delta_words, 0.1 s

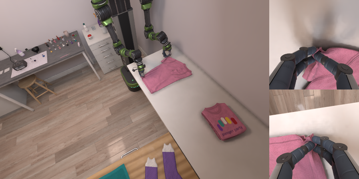R -69 981 798, 0 100 0, -40 0 92, 0, tips 0 -7 144, 12 4 147, -12 3 147. L 205 978 1033, 0 100 0, 85 0 -53, 0, tips 0 8 144, 12 -3 146, -12 -3 147. Base. Camera 1009, -12 83 54, 99 15 0

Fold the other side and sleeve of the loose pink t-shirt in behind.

R left 5 down 1 away 10 tipaway 0 open 1t500532478i500474484m500474483 L left 1 away 11 cw 1t500470479i500525485m500528483 B500500500
